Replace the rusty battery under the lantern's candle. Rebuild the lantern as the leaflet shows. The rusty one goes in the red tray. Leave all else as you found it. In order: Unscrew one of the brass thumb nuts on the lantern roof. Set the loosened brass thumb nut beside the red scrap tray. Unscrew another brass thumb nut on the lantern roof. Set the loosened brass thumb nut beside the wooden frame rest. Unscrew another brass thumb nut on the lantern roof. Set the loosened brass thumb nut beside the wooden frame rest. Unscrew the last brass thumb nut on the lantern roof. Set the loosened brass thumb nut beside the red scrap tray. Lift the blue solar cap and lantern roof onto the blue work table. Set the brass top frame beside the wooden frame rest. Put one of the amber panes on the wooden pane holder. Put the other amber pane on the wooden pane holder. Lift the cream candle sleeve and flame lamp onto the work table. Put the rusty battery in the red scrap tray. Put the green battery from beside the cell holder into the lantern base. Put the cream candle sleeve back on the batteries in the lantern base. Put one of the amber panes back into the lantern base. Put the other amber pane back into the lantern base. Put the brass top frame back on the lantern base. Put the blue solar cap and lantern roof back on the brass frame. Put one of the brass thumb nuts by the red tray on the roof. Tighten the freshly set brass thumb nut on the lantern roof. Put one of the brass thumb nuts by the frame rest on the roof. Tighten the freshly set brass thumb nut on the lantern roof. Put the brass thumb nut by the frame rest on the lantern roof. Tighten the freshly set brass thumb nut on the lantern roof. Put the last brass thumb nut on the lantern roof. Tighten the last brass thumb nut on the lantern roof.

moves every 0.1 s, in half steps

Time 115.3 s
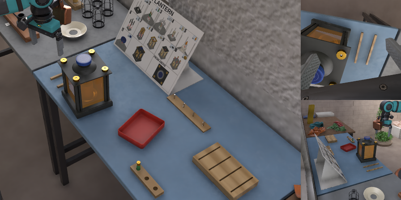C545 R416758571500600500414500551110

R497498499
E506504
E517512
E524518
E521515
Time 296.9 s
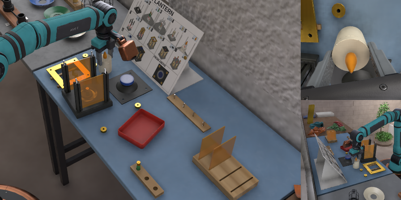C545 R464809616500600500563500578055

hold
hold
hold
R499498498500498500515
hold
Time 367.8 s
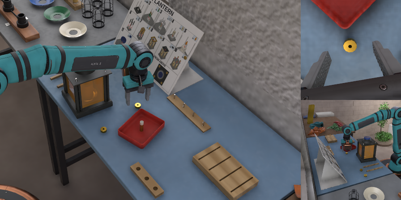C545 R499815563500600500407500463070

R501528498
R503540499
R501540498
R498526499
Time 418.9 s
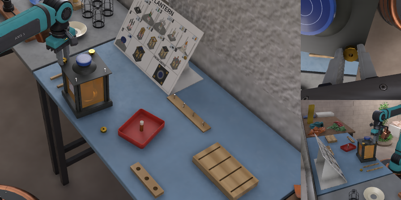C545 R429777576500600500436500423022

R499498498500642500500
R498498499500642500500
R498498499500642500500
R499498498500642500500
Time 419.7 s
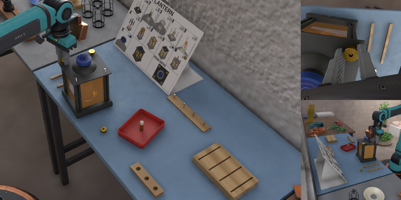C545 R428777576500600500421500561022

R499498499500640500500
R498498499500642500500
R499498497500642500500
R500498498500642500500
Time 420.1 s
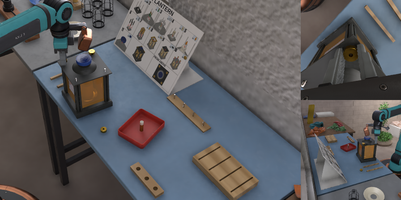C545 R428777576500600500500500600022

R500498498500642500500
R500498498500642500500
R499498498500642500500
R499498498500642500500
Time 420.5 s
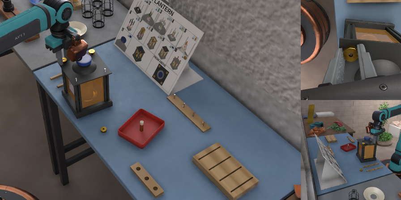C545 R428777576500600500573500568022

R499498499500642500500
R499498497500640500500
R499498497500612500500
R498498498500568500500
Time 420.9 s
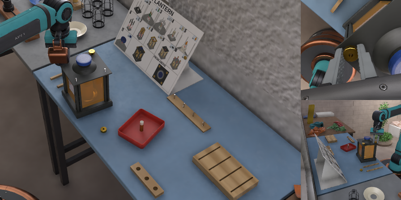C545 R428777576500600500600500496022

R500498498500530500500
hold
hold
hold
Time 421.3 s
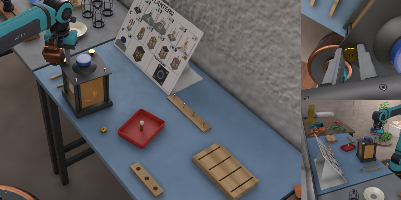C545 R428777576500600500599500483022

R500498498500500500512
hold
hold
hold
R498498498500488500500
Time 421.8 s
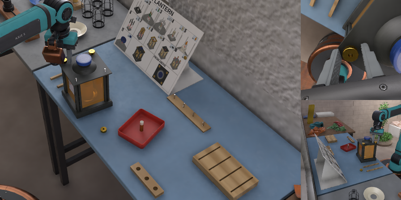C545 R429777576500600500599500483034

R498498498500450500500
R498498498500406500500
R498498498500376500500
R498498498500362500500
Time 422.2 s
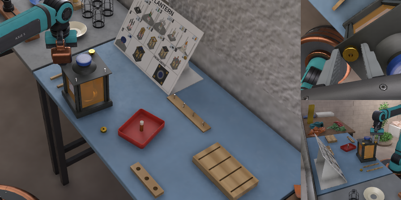C545 R428777576500600500599500515034

R499498498500360500500
R499498497501358498500
R498498499501358498500
R499498498502358499500
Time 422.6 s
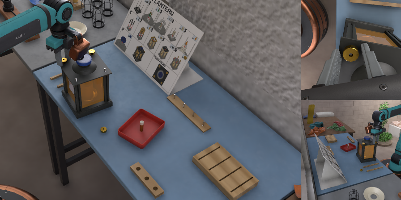C545 R429777576500600500549500587034

R499498498500358500500
R499498498500358500500
R500498498500360500500
R498496498500360500500
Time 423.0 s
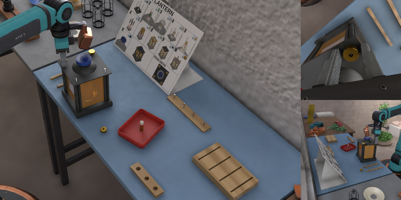C545 R429777576500600500470500595034

R498496499500360500500
R498498499500358500500
R498498499502358501500
R499498498501358502500
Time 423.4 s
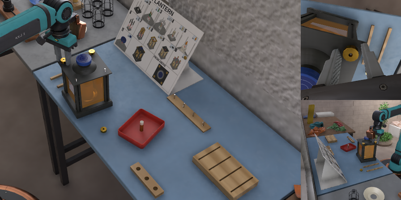C545 R428777576500600500410500544034

R499498498500358500500
R500498498500358500500
R500498498500358500500
R498498498500360500500
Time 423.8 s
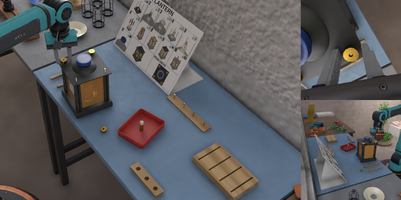C545 R429777576500600500407500464034

R499498497500360500500
R498498499500360500500
R499498499500366500500
R499498498500404500500
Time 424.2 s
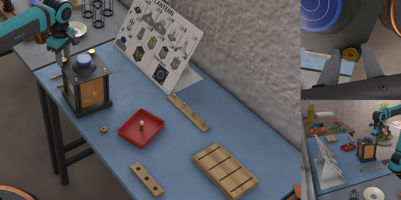C545 R428777576500600500461500408034

R499498498500448500500
hold
hold
hold
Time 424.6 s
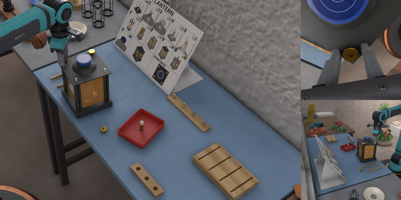C545 R429777576500600500483500401034

R498498498500500500500
R498498498500500500466
hold
hold
hold
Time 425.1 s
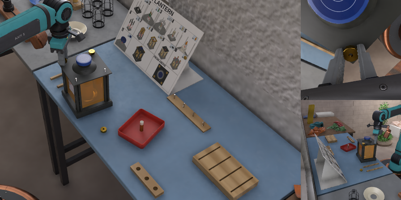C545 R428777576500600500483500401022

R500498498500522500500
R500498498500564500500
R500498498500604500500
R499498498500628500500
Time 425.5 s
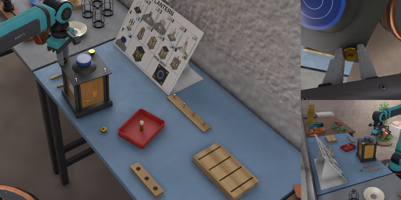C545 R428777576500600500448500414022

R499498498500634500500
R499498498500636500500
R499498499500636500500
R499498497500636500500
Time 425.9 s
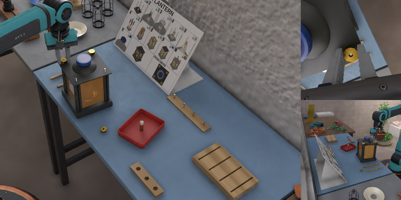C545 R428777576500600500403500476022

R499498497500636500500
R498498498500636500500
R500498498500636500500
R500498498500636500500
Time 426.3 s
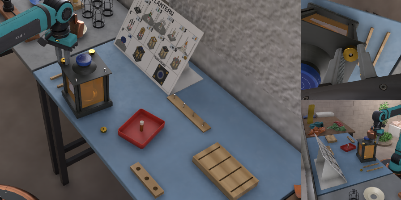C545 R428777576500600500414500551022

R499498498500636500500
R499498498502636499500
R499498499501636499500
R499498497500636500500
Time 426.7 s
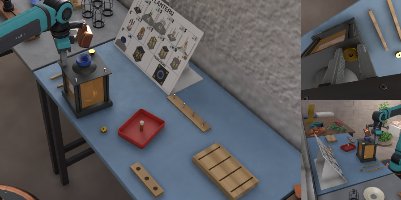C545 R428777576500600500476500597022

R499498497500636500500
R498498498500636500500
R500498498500636500500
R500498498500636500500
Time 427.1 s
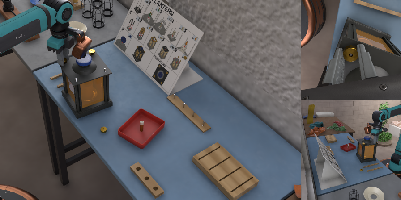C545 R428777576500600500551500586022

R499498498500636500500
R499498498500636500500
R499498499500636500500
R498498499500638500500
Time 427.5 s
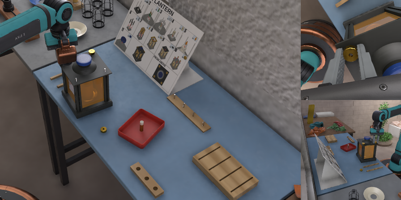C545 R428777576500600500597500525022

R499498497500614500500
R498498498500572500500
hold
hold
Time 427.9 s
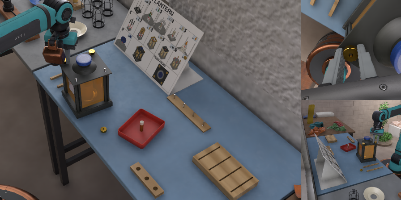C545 R428777576500600500599500485022

R500498498500504500500
hold
R500498498500504500514
hold
R500498498500502500500
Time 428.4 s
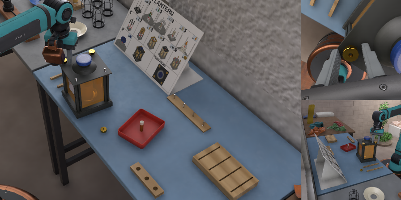C545 R429777576500600500599500484036

hold
R498494498
R498480498
R498462500
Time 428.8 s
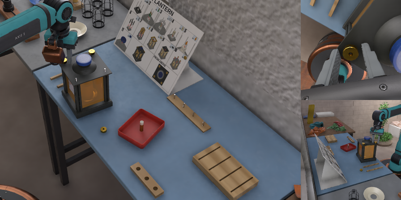C545 R428776576500600500599500483036

R501442504500494500500
R506432513500486500500
R516442534500466500500
R526464559500444500500
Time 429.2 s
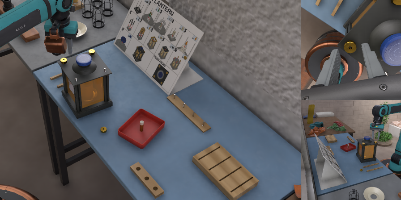C545 R430766579500600500600500494036

R541494589500416500500
R551518612500394500500
R558536625500380500500
R559548629500376500500
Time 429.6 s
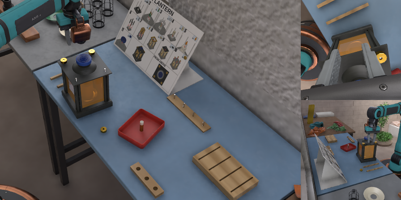C545 R439769597500600499586501552036

R553556619503386499500
R546564606503398500500
R538582586503418500500
R530602569502434499500
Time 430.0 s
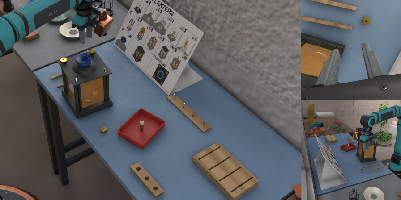C545 R446781615500600499544501590036

R524626553502450499500
R518638540502460499500
R514638529502470499500
R511626524502476499500
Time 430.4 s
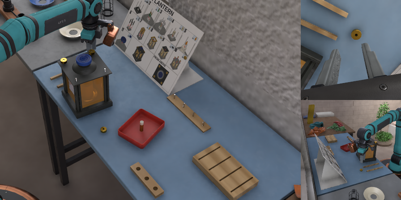C545 R450803622500600500522501598036

R508598517502482500500
R504570511502488500500
R501538506
R500516502500498498500
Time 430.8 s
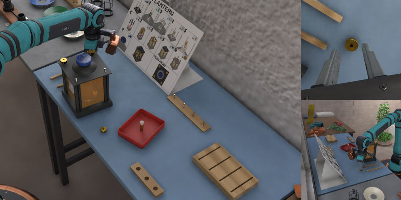C545 R451815624499600500515500599036

hold
hold
hold
R498514498
R498528498
